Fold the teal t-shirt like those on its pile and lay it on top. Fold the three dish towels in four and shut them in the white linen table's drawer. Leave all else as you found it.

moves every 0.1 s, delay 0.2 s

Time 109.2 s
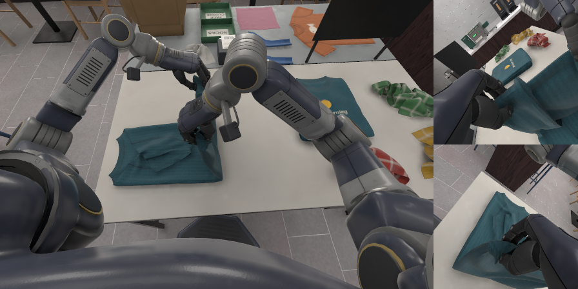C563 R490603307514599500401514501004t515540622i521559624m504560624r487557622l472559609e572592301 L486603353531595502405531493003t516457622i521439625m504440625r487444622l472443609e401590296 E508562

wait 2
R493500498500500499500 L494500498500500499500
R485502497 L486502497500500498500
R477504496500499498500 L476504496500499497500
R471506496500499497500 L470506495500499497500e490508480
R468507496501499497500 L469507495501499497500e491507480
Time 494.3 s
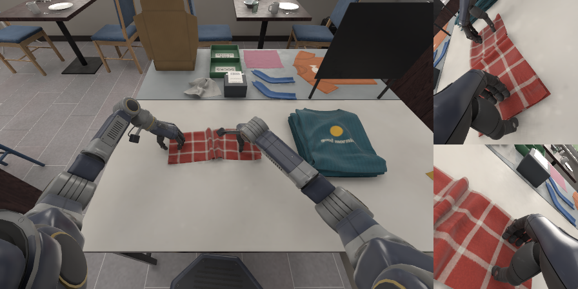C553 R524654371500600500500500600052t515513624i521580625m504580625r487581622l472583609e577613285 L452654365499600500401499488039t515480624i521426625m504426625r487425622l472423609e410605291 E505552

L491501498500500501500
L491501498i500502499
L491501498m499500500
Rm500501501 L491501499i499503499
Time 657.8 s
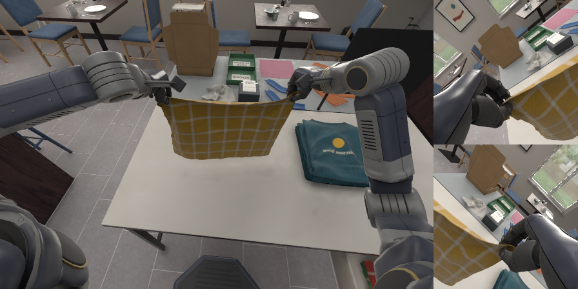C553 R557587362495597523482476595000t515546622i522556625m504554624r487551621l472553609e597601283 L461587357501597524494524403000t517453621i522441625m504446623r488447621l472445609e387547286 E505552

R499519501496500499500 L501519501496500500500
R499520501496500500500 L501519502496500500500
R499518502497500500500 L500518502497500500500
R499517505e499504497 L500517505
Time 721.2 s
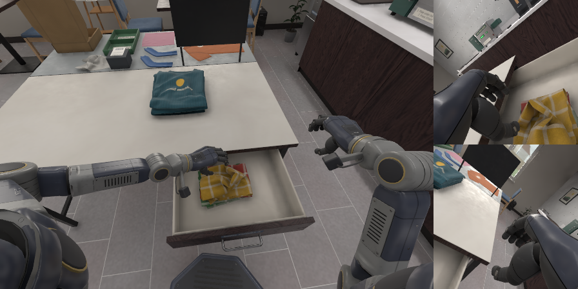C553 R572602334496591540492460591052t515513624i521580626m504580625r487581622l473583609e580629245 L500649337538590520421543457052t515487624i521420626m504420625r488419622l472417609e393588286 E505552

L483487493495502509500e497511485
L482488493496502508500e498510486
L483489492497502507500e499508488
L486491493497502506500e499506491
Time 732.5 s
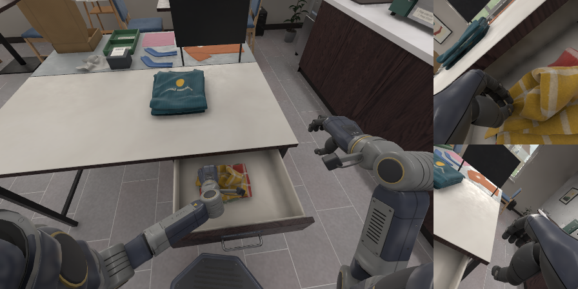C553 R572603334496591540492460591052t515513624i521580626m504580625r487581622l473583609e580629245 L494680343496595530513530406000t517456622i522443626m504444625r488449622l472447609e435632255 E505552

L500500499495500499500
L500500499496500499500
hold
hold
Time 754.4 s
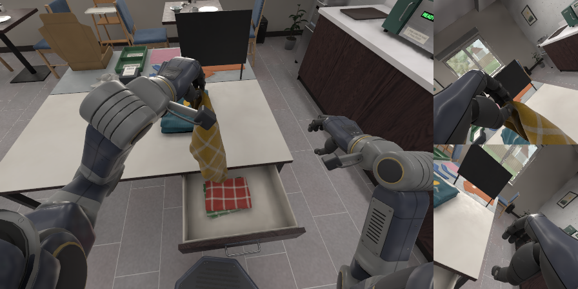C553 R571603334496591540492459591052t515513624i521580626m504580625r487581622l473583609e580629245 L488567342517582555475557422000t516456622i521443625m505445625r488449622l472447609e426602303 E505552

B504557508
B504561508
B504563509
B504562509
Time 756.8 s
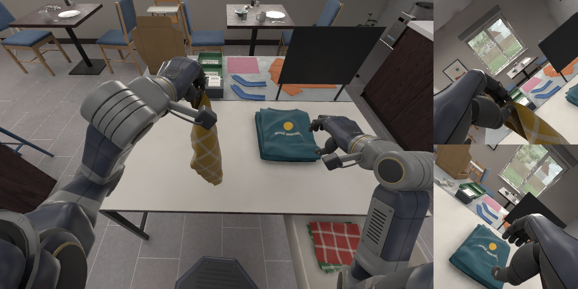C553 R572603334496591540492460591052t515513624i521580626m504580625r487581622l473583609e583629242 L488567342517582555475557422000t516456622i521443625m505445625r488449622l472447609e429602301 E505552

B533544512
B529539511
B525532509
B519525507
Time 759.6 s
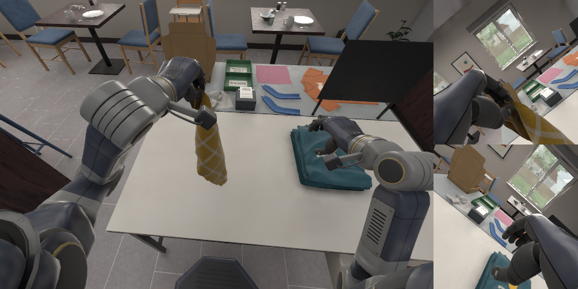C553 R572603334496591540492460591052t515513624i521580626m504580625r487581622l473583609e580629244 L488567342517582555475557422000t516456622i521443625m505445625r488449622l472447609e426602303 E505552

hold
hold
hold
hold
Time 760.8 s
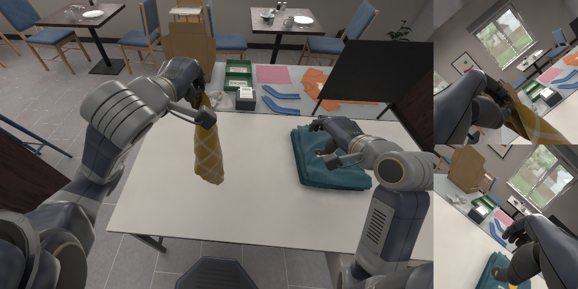C553 R572603334496591540492460591052t515513624i521580626m504580625r487581622l473583609e580629245 L488567342517582555475557422000t516456622i521443625m505445625r488449622l472447609e426602303 E505552

hold
hold
hold
hold
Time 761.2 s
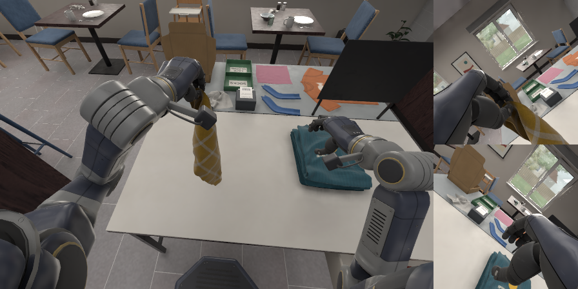C553 R572603334496591540492460591052t515513624i521580626m504580625r487581622l473583609e580629245 L488567342517582555475557422000t516456622i521443625m505445625r488449622l472447609e426602303 E505552

hold
hold
hold
hold
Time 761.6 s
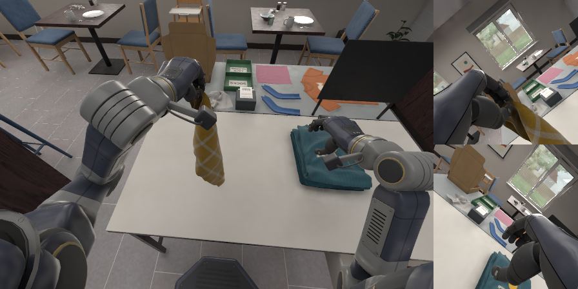C553 R572603334496591540492460591052t515513624i521580626m504580625r487581622l473583609e580629245 L488567342517582555475557422000t516456622i521443625m505445625r488449622l472447609e426602303 E505552

hold
hold
hold
hold
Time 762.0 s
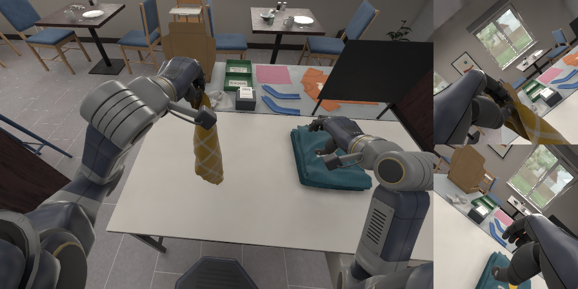C553 R572603334496591540492460591052t515513624i521580626m504580625r487581622l473583609e580629245 L488567342517582555475557422000t516456622i521443625m505445625r488449622l472447609e426602303 E505552

hold
hold
hold
hold
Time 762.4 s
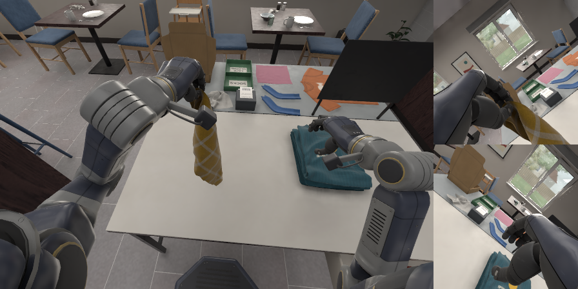C553 R572603334496591540492460591052t515513624i521580626m504580625r487581622l473583609e580629245 L488567342517582555475557422000t516456622i521443625m505445625r488449622l472447609e426602303 E505552

hold
hold
hold
hold
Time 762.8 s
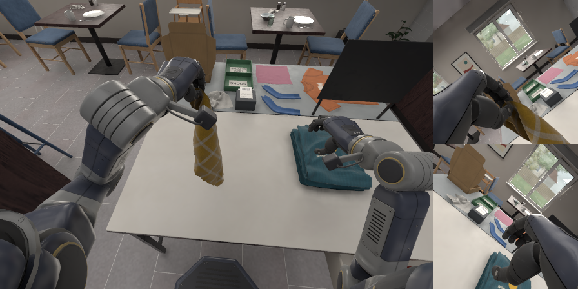C553 R572603334496591540492460591052t515513624i521580626m504580625r487581622l473583609e580629245 L488567342517582555475557422000t516456622i521443625m505445625r488449622l472447609e426602303 E505552

hold
hold
hold
hold
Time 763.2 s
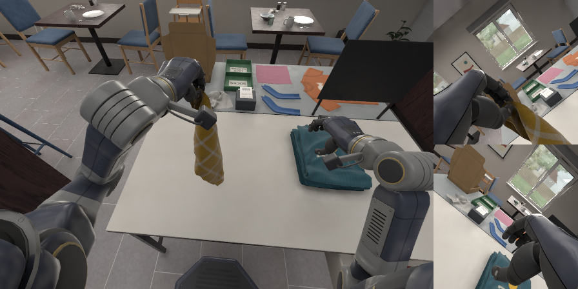C553 R572603334496591540492460591052t515513624i521580626m504580625r487581622l473583609e580629245 L488567342517582555475557422000t516456622i521443625m505445625r488449622l472447609e426602303 E505552

hold
hold
hold
hold
hold
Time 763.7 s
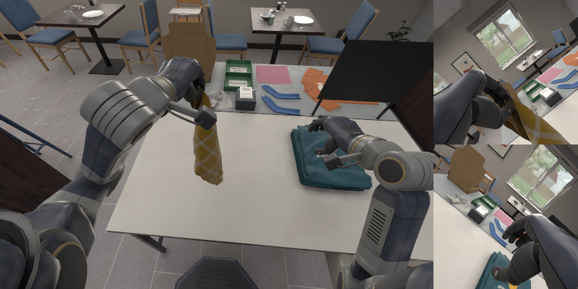C553 R572603334496591540492460591052t515513624i521580626m504580625r487581622l473583609e580629245 L488567342517582555475557422000t516456622i521443625m505445625r488449622l472447609e426602303 E505552

hold
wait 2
L508500503
R501500499 L518500508
R503500499500499500500 L527500514
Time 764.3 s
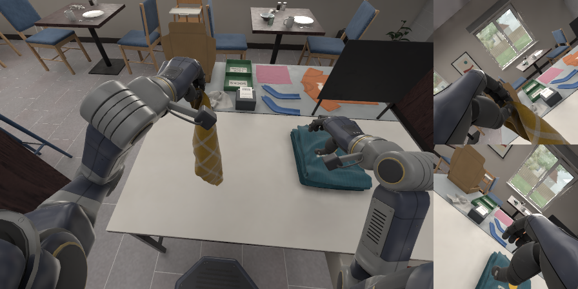C553 R572602334496591540492460591052t515513624i521580626m504580625r487581622l473583609e580629245 L489567342517582555475557422000t516456622i521443625m505445625r488449622l472447609e426602303 E505552

R503501499 L533501517499500500500
R503501499500499500500 L534502517
R502502498 L531503517500501500500
R502502498500499500500 L528504516500501500500e513493506
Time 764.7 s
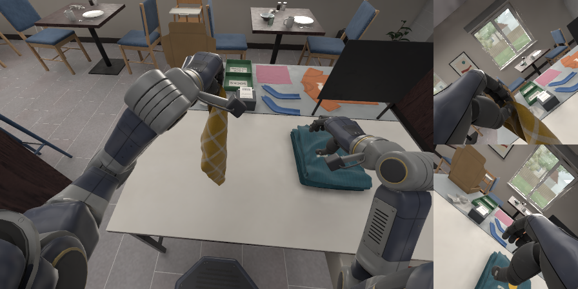C553 R573603334496592540491460591052t515513624i521580626m504580625r487581622l473583609e580629244 L501568349517583554475556421000t516456622i521443625m505445625r488449622l472447609e433599307 E505552

R501502498 L524505515
R501503499499499500500 L521506514500500500500
R500504499 L518507513500501500500
R500504499500499499500 L515507513499501500500
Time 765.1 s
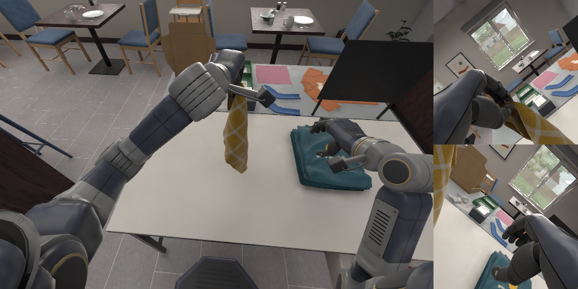C553 R574604333495592540490460591052t515513624i521580626m504580625r487581622l473583609e579629243 L513571357517583553474556421000t516456622i521443625m505445625r488449622l472447609e440597310 E505552

R500504499 L511508512
R500504498500499500500 L507508511
R500504498 L504511511500500500500
R499505499499499500500 L501516511499500500500
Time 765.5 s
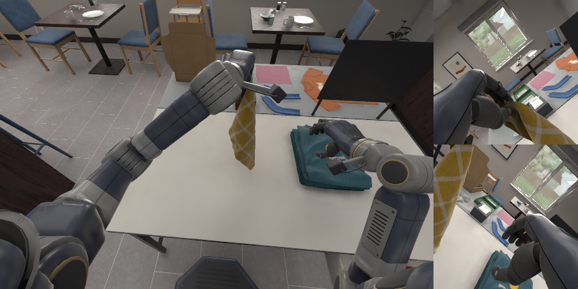C553 R575607333495592539488461591052t515513624i521580626m504580625r487581622l473583609e578630242 L520574363517584552474554420000t516456622i521443625m505445625r488449622l472447609e444596311 E505552

R499507499499498500500 L499522510498500500500
R499509499499498500500 L497527509e492512492
R499509499499498500500 L497529508499500500500
R499508499499498499500 L495527505499500501500
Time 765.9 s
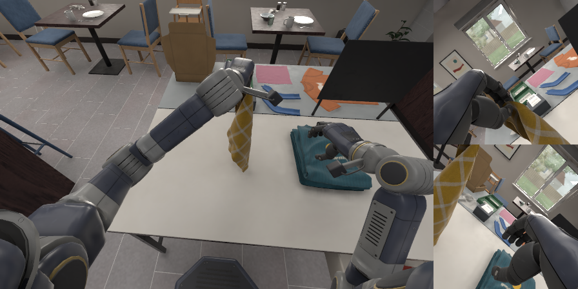C553 R575610333494592538487462591052t515513624i521580626m504580625r487581622l473583609e576630241 L521583368517585550473553419000t516456622i521443625m505445625r488449622l472447609e443600309 E505552

R499508499500498499500 L494525502499500501500
R499508499500498500500 L491523501499499500500
R499507500 L488522501499499500500
R499506500499499500500 L485521501499499500500
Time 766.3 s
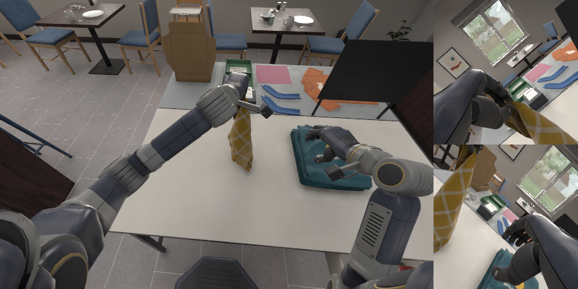C553 R575613333494593537484463591052t515513624i521580626m504580625r487581622l473583609e573631240 L519595371516586549473551418000t516456622i521443625m505445625r488449622l472447609e440605304 E505552

R498507500499498500500 L482520502499499500500
R498507500 L480520502499499500500e486510486
R498506500500498500500 L480518501499499501500
L487510500
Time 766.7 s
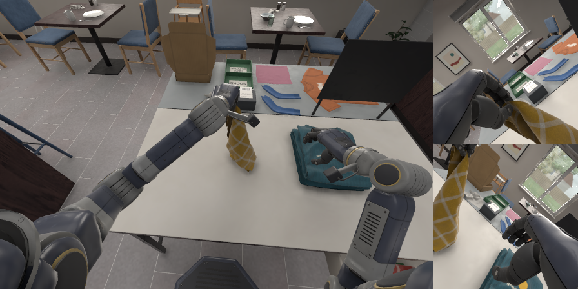C553 R574617334492593536481464591052t515513624i521580626m504580625r487581622l473583609e571632239 L512604372515587547474550417000t516456622i521443625m505445625r488449622l472447609e436612298 E505552

L495503499
R500500499
hold
L500499499
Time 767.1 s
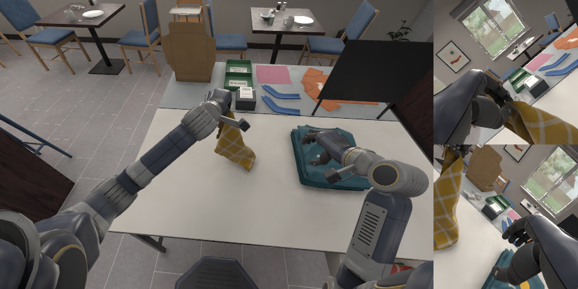C553 R574618334492593535480464591052t515513624i521580626m504580625r487581622l473583609e570632239 L508609372514587547475549416000t516456622i521443625m505445625r488449622l472447609e432614294 E505552

hold
R498499499 L500499499
hold
hold
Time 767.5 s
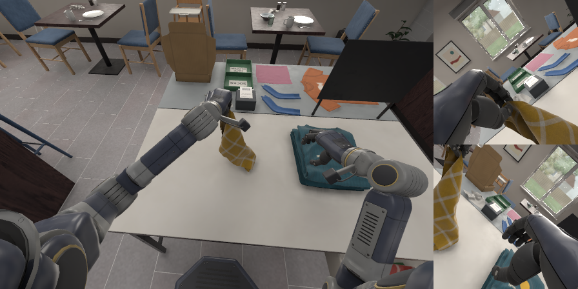C553 R574618334492593535480464591052t515513624i521580626m504580625r487581622l473583609e570632239 L508609372514587547475549416000t516456622i521443625m505445625r488449622l472447609e432614294 E505552

R499499499
hold
hold
R499502500500499499500 L489507500499499500500
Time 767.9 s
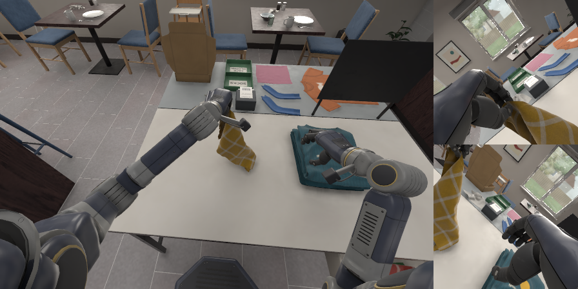C553 R574618334492593535480464591052t515513624i521580626m504580625r487581622l473583609e570632239 L508608372514587547475549416000t516456622i521443625m505445625r488449622l472447609e432614294 E505552

R498505501499499499500 L479516501
R497506501499499500500 L474519501499499500500
R497506500500498500500 L473519501499499500500
R498506500500498500500 L474519502499499500500
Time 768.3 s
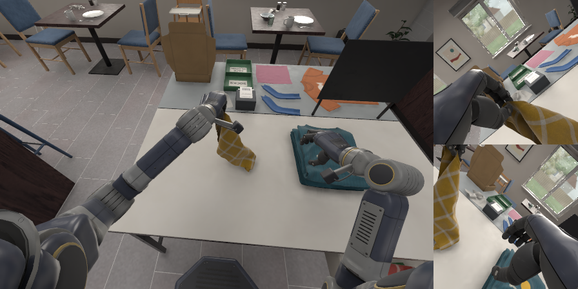C553 R573620335492594534479465591052t515513624i521580626m504580625r487581622l473583609e570632239 L502613373513588546475548416000t516456622i521443625m505445625r488449622l472447609e430617290 E505552

R498506501499498500500 L475519501499499500500
R498507502 L476519501499499501500e491506483
R498507501500499500500 L477519501499498501500e492505484
R498506501500498500500 L478520501
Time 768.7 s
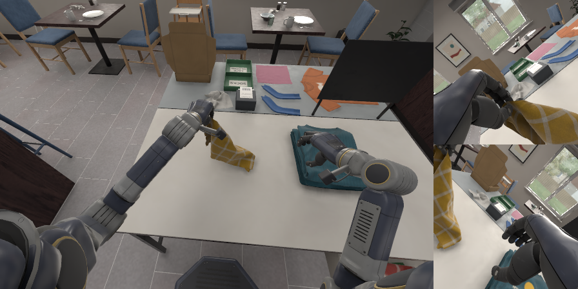C553 R573623336491594533476465591052t515513624i521580626m504580625r487581622l473583609e569632239 L491622374512589545477546414000t516456622i521443625m505445625r488449622l472447609e426622281 E505552

R498506501 L479520501498499500500
R498506501499499499500 L480520501498499500500
R497506501 L480519501499499500500
R497506502500499500500 L480520501499499501500
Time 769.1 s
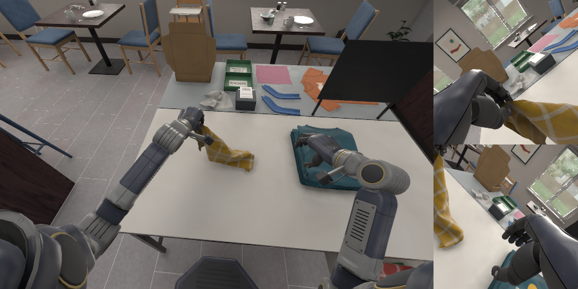C553 R572626337491594533474466590052t515513624i521580626m504580625r487581622l473583609e568633238 L481631374511590543478544413000t516456622i521443625m505445625r488449622l472447609e424624273 E505552

R496506502500498500500 L480519501499499501500
R496506502 L480519501498499500500
R496506502499499500500 L479519501
R496507502 L479520500499499500500e495500491
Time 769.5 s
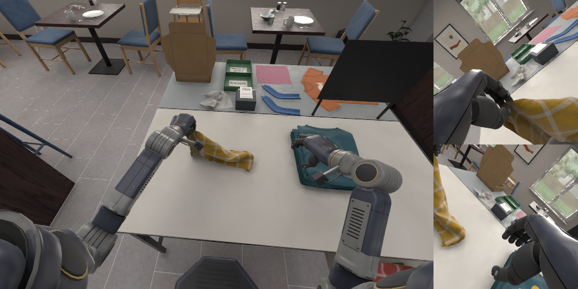C553 R570629338491594532472467590052t515513624i521580626m504580625r487581622l473583609e567633238 L472640375510591541479543412000t516456622i521443625m505445625r488449622l472447609e423626267 E505552

R496507502500499500500 L480520500499498500500e494500493
R496506502500499500500 L480520501499498501500e495499495
R496505502500499500500 L479519501499499501500e495499496
R496506502 L479519501498499500500
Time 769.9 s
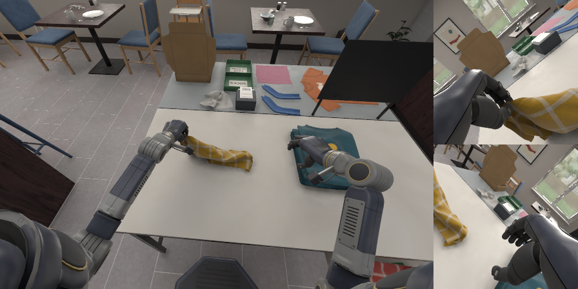C553 R569632339490595531471468590052t515513624i521580626m504580625r487581622l473583609e567633238 L463649376509591540481541411000t516456622i521443625m505445625r488449622l472447609e421627262 E505552

R495507502499499500500 L480519501
R495506503 L480519501499499501500
R496505503500499499500 L480519500499499501500
R496504502 L484515500499499500500
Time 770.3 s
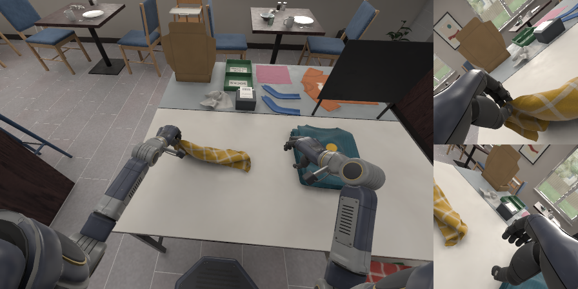C553 R567635341490595530470469590052t515513624i521580626m504580625r487581622l473583609e566633238 L454658377508592538482539410000t516456622i521443625m505445625r488449622l472447609e419626260 E505552

R497503501500499500500 L488510500
L494505500
R500500499
hold
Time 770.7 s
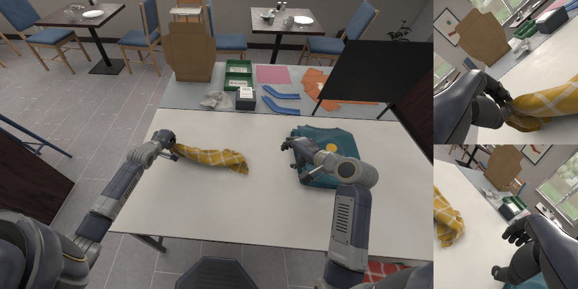C553 R565637342490595529468469590052t515513624i521580626m504580625r487581622l473583609e566633238 L448664377507593537483538409000t516456622i521443625m505445625r488449622l472447609e416625260 E505552

hold
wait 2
R500500500l500499500
R496502505499498500500
R492505512499496499500t500501500i500499500r500499500l500499500
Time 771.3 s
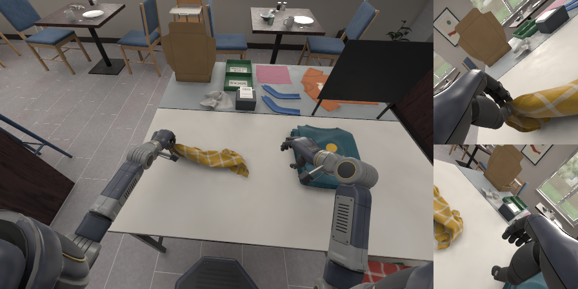C553 R565637342490595529468469590052t515513624i521580626m504580625r487581622l473583609e566633238 L448664377507593537483538409000t516456622i521443625m505445625r488449622l472447609e416625260 E505552

R487509521498495499500t500505500i500497500m500499500
R484511527498493499500t500502500i500498500m500498500r500498500l500499500e531489523
R482512529498492499500t500506499i500496499l500499500 L500499499
R482513529498492498500t500499500i500499500m501500500r500498500l500498500
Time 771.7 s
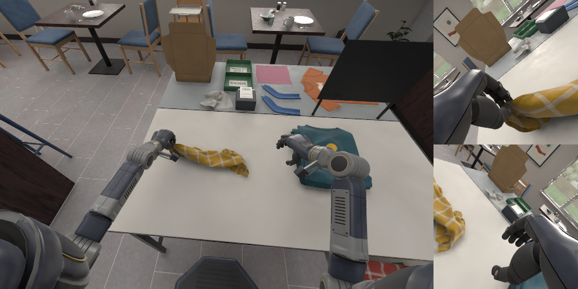C553 R562639348489596527463471588050t515515624i521579626m504580625r487580622l473582609e573631243 L448664377507593537483538409000t516456622i521443625m505445625r488449622l472447609e416625260 E505552

R481512529498492498500t500499500m500499500
R482512529498492499500t500499500i501500500m500499500r500498500l500498500
R482512529498492499500m500498500
R482512529498493499500t500502500i500499500m500497500r500498500l500498500
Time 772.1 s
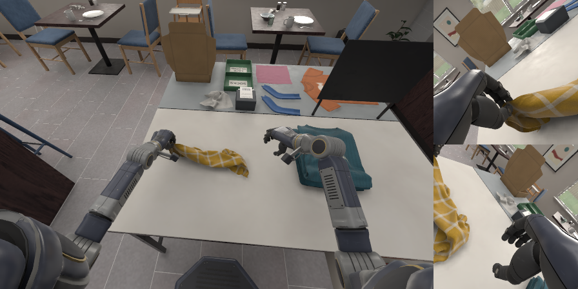C553 R553645361489597521452476584046t515517624i521577626m504579625r487578622l472580609e583625256 L448664377507593537483538409000t516456622i521443625m505445625r488449622l472447609e416625260 E505552

R481512529498493499500t500504500i499497500m500499500
R482512528498492499500t500501500i499499500m500498500
R486509523499493499500
R490506516499496499500i500501500
